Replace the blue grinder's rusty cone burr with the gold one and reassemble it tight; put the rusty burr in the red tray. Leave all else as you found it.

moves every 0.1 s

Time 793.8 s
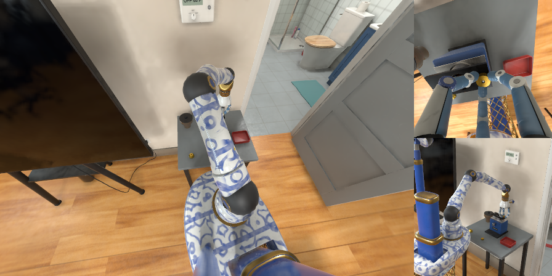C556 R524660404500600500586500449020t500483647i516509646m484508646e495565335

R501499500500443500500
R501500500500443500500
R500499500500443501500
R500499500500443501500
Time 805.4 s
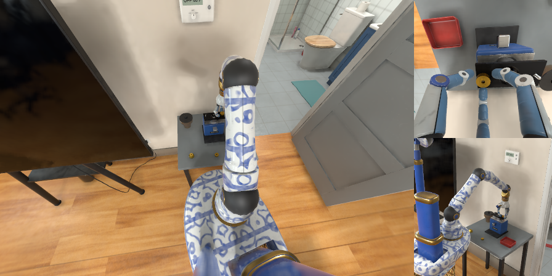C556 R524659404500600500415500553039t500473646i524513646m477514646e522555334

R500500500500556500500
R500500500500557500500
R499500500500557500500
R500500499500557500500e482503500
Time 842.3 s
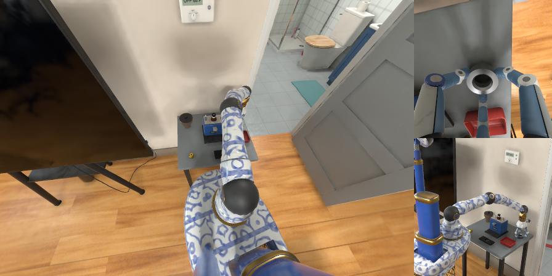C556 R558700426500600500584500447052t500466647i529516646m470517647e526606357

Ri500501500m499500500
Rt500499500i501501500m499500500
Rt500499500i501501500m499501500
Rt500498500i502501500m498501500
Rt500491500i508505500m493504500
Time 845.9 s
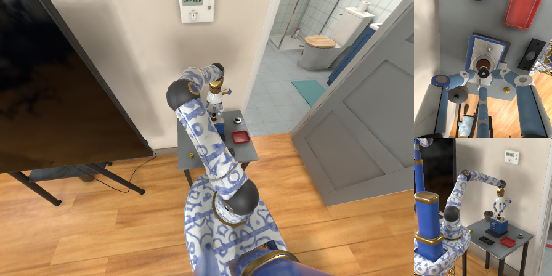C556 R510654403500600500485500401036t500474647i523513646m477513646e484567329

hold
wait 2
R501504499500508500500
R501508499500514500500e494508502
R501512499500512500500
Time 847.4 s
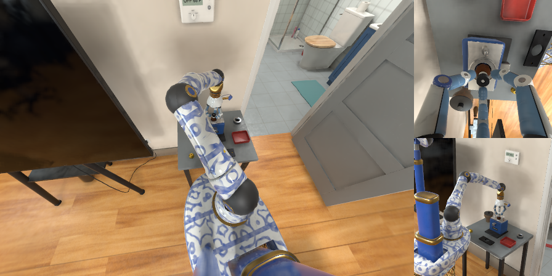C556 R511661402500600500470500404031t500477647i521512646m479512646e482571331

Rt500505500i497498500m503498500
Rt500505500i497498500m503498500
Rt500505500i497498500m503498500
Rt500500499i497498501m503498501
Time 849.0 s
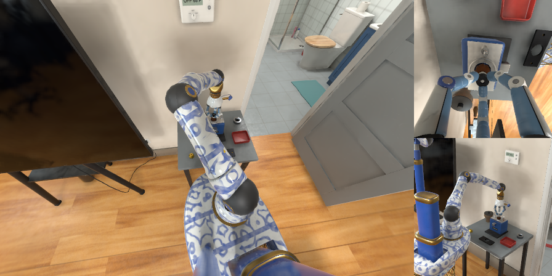C556 R511661402500600500470500404018t500482646i514508646m485509646e482571331

R500499500500454500500
R500499500500444500500t500511495i487490493m514491493
R500499500500443500500t500513494i486489491m516491491
R500499500500443501500t500514493i484488490m518490490e512490500
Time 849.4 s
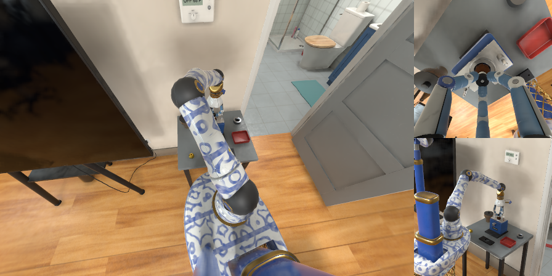C556 R511661402500600500552500414018t500482646i514508646m485508646e487566331

R500499500500443501500t500515493i483488489m518489489
R500499500500443500500
R500499500500443500500
R500499500500443501500
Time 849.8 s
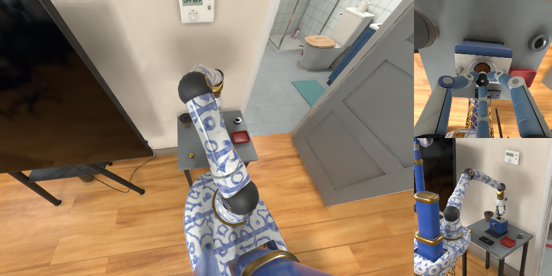C556 R511661402500600500598500480018t500482646i514508646m485508646e492563331

R500499499500443501500
R499499499500443501500
R499500499500443500500
R500500499500443500500i484487489
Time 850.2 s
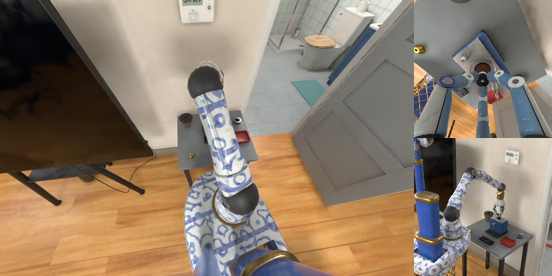C556 R511661402500600500586500551018t500483646i514508646m485508646e499559331

R500499499500443500500
R500499499499443501500e514496501
R500500499499443501500
R500500499500443500500
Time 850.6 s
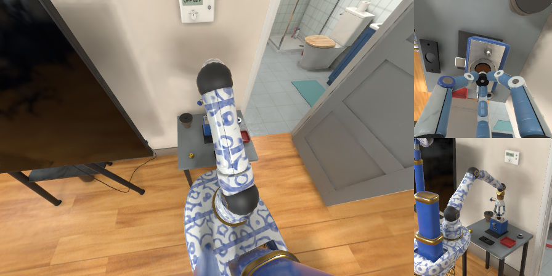C556 R511660403500600500510500600018t500482646i514508646m485508646e506557332

R501499499500443500500m517487489
R501500499500443500500
R501500499500443500500
R501500499500443500500
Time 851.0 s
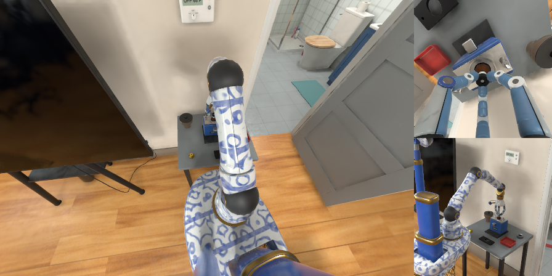C556 R511660403500600501433500574018t500482646i514508646m485508646e512555332

R501500499499443500500
R501500499499443500500
R501500500500443500500
R502500500500443500500i485486490
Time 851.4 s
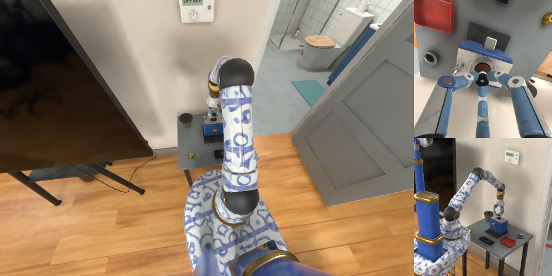C556 R511660402500600500400500500018t500482646i514508646m485508646e519555333

R502500500500444500500
R501500500499443500500e512501502
R501500500499443500500
R501500501500443500500
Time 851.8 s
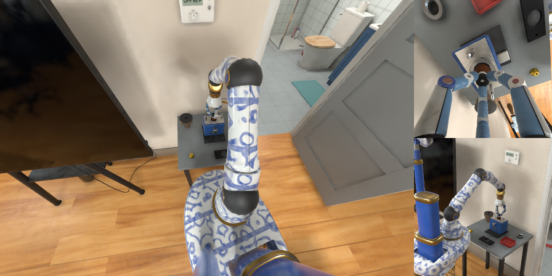C556 R511660402500600499426500433018t500482646i515507646m485508646e525555334

R501500501500443501500t500511495i488490493m513490493
R501500501500443501500t500504499i496496498m504496498
R501500501500447500500t500499500i501500500m499500500
R500500501500466500500t500498500i501500500m499500500
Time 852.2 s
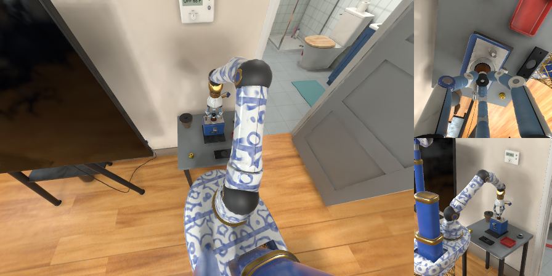C556 R511660402500600500504500400021t500481647i515509647m483509647e531556335

Ri502500499m499501499
R500501500t500497499i502500499m499501499
Rt500494500i506502500m496503500
Rt500494500i507504500m494504500
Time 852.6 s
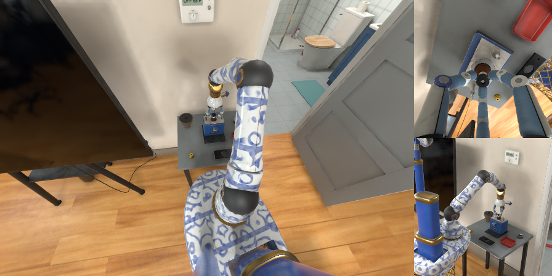C556 R511660402500600500509500400029t500477646i519510646m481511646e532557335

R500500500500504500500
R500500500500523500500i502502500m497502500
R500499500500544500500
R500499499500555500500
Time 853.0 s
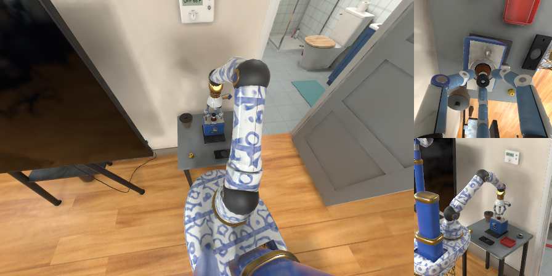C556 R511660402500600500467500406036t500474646i523513647m477513646e530556335

R500500499500557500500
R500500500500557500500
R499500501500557499500
R499499500500557499500
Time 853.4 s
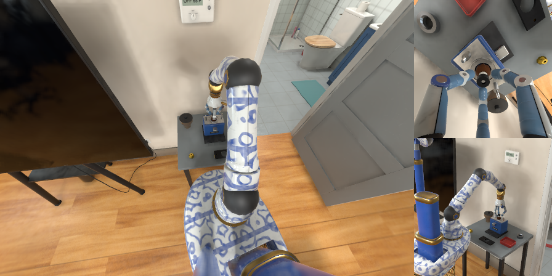C556 R511661402500600500408500462036t500474646i523513647m477513646e524555334

R500500500500557500500e481499497
R501500500500557500500
R500500500500557500500
R500499500500556500500
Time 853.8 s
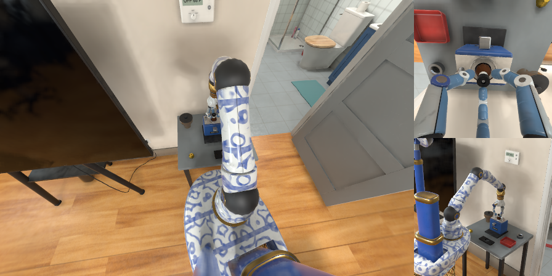C556 R511660402500600500410500543036t500474646i523513647m477513646e516555333

R500499500500556500500
R499500500500557500500
R500500500500557500500
R500500499500557500500
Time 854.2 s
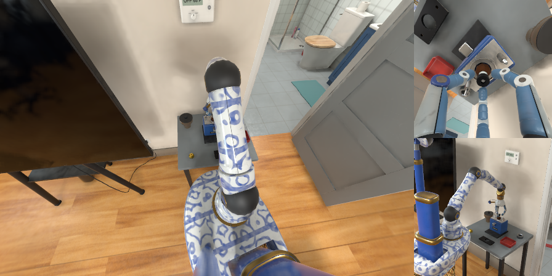C556 R511660402499600500470500596036t500474646i523513647m477513646e510556332

R500500500500557500500
R500500500499557500500
R500500500499557500500
R500500500500557499500
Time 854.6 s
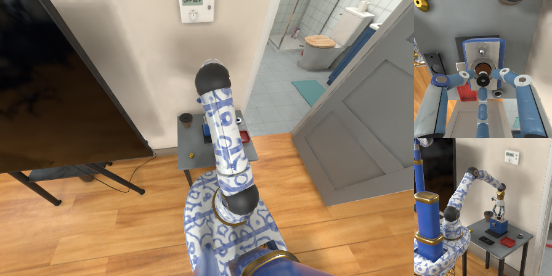C556 R511660402499600499551501586036t500474646i523513647m477513646e504557332

R500500500500556499500
R500500500500557500500e482507498
R500500500500557500500
R500500499500557499500
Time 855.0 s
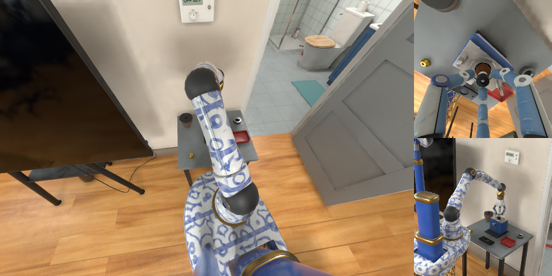C556 R511660402499600499598501520036t500474646i523513647m477513646e497560332

R500500499500557499500
R500500500500557500500
R500500500500556500500
R501500500500556499500
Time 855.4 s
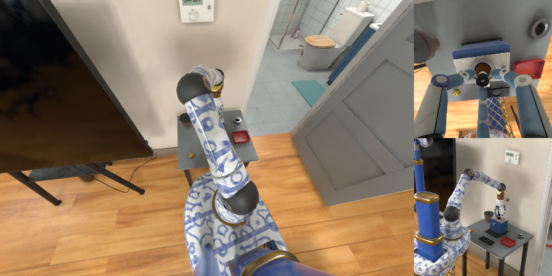C556 R511660402499600500581500441036t500474646i523513647m477513646e491563331

R500500500500557499500
R500500500500557500500
R500500500500557500500t500502500i498499500m502499500e484513500
R500500500500557500500t500508500i493496500m506496500
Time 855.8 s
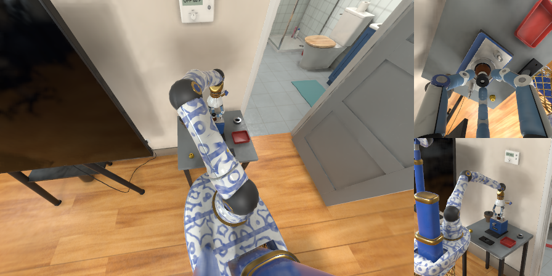C556 R511660402499600500510500401035t500475646i522513647m478513646e485568331

R500500500500553499500t500511500i490495500m510494500
R501500500500534499500t500502499i496498498m503498499
R500500500500513500500t500500501i499499500m501500500
Rt500502499i499499499m502499499
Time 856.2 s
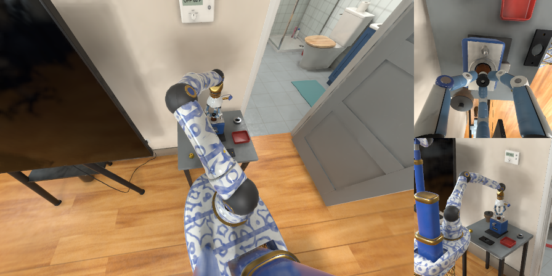C556 R511660402500600500470500405023t500480647i517510646m483510646e482571331

Rt500507498i493496497m507496497
R500500500500496500500t500509496i489494495m511494495
R500500500500476500500t500507497i492495496m509495496
R500499500500455500500t500508497i491495496m509495496
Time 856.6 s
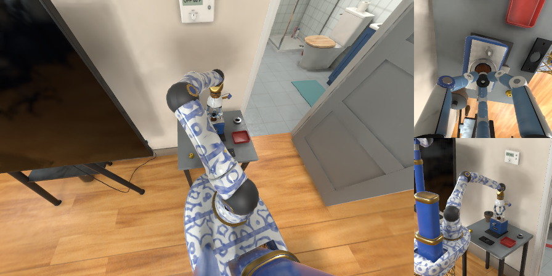C556 R511661402500600500483500401019t500482646i515509645m484509646e483570331

R500499499500445500500i491494496m510495496
R500499499500443500500t500509496i489493495m512495495e511490500
R500499499500443500500t500510496i488492494m513494494
R500500500500443500500t500511495m514495493
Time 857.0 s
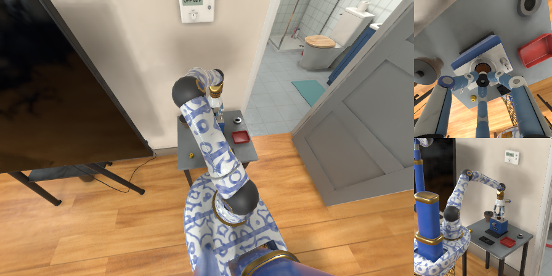C556 R511661402500600500568500427019t500482646i514509646m484508646e488566331

R500500500500443500500
R500499500500443501500i488492493m513495494
R501499499500443501500
R501500499500443500500
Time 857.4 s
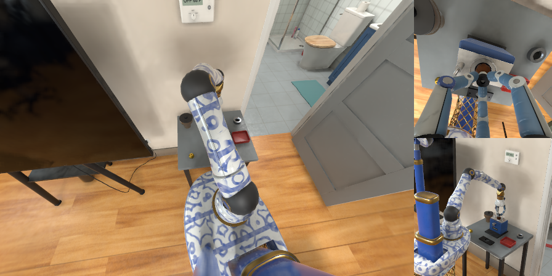C556 R511660402500600500600500491018t500482646i515508646m485508646e494561331

R500500500500443500500
R500500500500443500500
R501499500500443501500
R500500500500443500500e513495501
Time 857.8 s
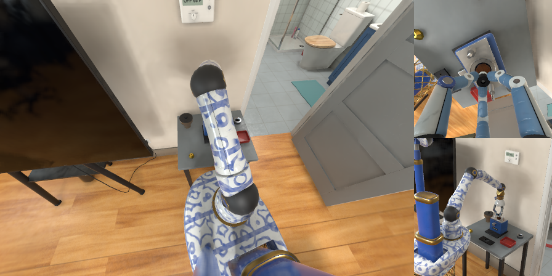C556 R511660402500600500566500575018t500482646i515508646m485508646e501558331

R500500500500443500500
R500500500500443500500
R501500500499443500500
R501500500499443500500
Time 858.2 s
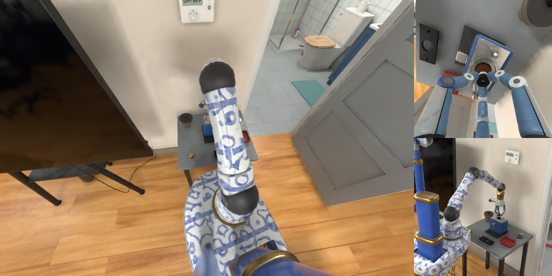C556 R511660402500600500489500599018t500483646i515509646m485508646e507556332

R500500500500443501500
R500500500500443501500i487491493m514495494
R500500500500443500500
R500500500500443500500
